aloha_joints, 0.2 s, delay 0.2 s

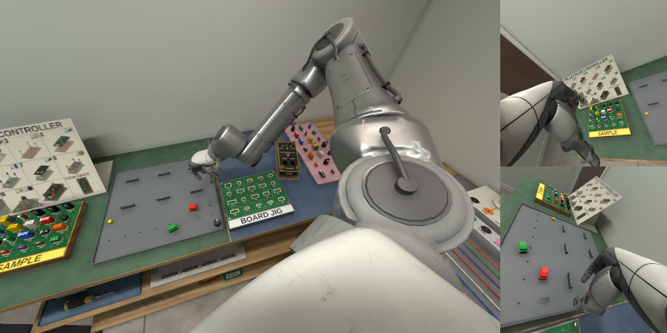R joints 85 68 -122 126 10 -33 93, 546 -186 98, 1 0 -100, 84 54 1, 17, tips 15 27 134, 17 74 135, 7 47 80, -11 43 71. L joints 51 74 -16 127 73 -99 54, 579 345 417, 0 0 -100, -100 0 0, 104, tips 9 10 133, 25 -112 135, 6 -113 135, -11 -113 131. Torso joints 826. Base. Head -39 48. Camera 116 -50 642, 51 -42 -75, -63 -77 0
[0.896, 1.283, -0.283, 2.212, 1.272, -1.731, 0.943, 1.00, 0.009, 0.010, 0.133, 0.025, -0.112, 0.135, 0.006, -0.113, 0.135, -0.011, -0.113, 0.131, 1.486, 1.192, -2.137, 2.206, 0.178, -0.573, 1.627, 0.17, 0.015, 0.027, 0.134, 0.017, 0.074, 0.135, 0.007, 0.047, 0.080, -0.011, 0.043, 0.071, 0.826, 0.000, 0.000, 0.000, -0.686, 0.844]

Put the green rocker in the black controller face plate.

[0.895, 1.284, -0.282, 2.212, 1.273, -1.731, 0.943, 1.00, 0.009, 0.010, 0.133, 0.025, -0.112, 0.135, 0.006, -0.113, 0.135, -0.011, -0.113, 0.131, 1.563, 1.025, -2.165, 2.147, 0.191, -0.334, 1.398, 0.18, 0.015, 0.026, 0.135, 0.017, 0.076, 0.135, 0.007, 0.048, 0.080, -0.011, 0.043, 0.072, 0.826, 0.000, 0.000, 0.000, -0.684, 0.844]
